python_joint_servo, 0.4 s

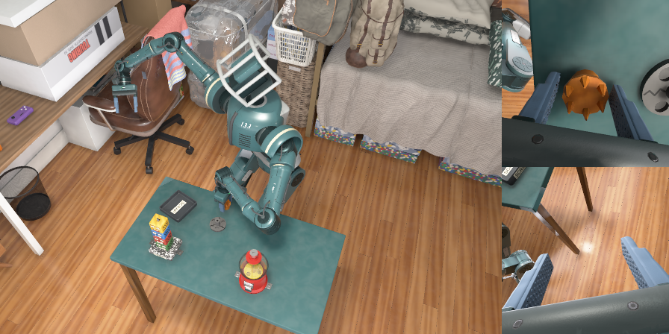R joints -21 130 -31 76 17 71 -115, 419 -517 221, 37 59 -72, 84 -54 -1, 78. L joints 69 40 -95 134 65 -88 29, 276 115 23, 0 0 -100, 91 42 0, 57. Torso joints 317. Base. Camera 852 1058 1553, -40 -52 -76, -80 60 0
right.servo_j([-0.375, 2.264, -0.546, 1.327, 0.302, 1.237, -2.003])
right.gripper.move(0.078)
left.servo_j([1.207, 0.703, -1.665, 2.334, 1.139, -1.531, 0.514])
left.gripper.move(0.057)
torso.move(0.317)
base.move(0.000, 0.000, 0.000)

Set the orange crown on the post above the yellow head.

left.servo_j([1.200, 0.702, -1.671, 2.330, 1.127, -1.525, 0.512])
left.gripper.move(0.034)
